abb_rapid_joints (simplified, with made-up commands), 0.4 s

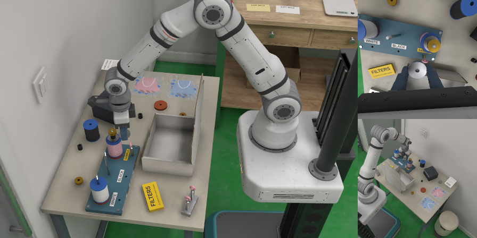R joints -1 30 108 -1 42 -7, 566 8 167, -1 -1 -100, 15 -99 1, 38. Torso joints 596. Base. Camera 361 985 1182, 1 -72 -70, -100 -2 0
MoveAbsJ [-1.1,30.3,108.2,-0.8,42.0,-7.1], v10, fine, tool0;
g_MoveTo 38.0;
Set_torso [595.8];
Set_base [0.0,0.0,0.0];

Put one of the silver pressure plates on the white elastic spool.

MoveAbsJ [-11.3,36.6,92.9,-0.3,50.8,-2.7], v300, fine, tool0;
g_MoveTo 29.3;
Set_base [-0.1,0.0,0.0];
